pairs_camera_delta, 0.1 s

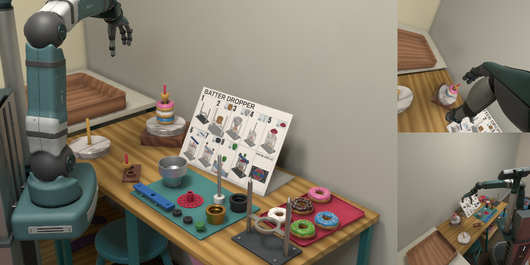R -267 -289 1912, -1 85 53, 32 -50 81, 83, tips 15 -2 124, 21 96 125, 4 96 125. Base. Camera 971, -1 -91 -42

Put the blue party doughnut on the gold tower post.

position x=+52 y=+24 z=-20 rotation rx=+2.0 ry=+6.4 rz=+3.0 grip=-1 thumb thumb_x=+0 thumb_y=+0 thumb_z=+0 index index_x=+0 index_y=+0 index_z=+0 middle middle_x=+0 middle_y=+0 middle_z=+0 | base forward=+0 left=+0 turn_left=+0.0
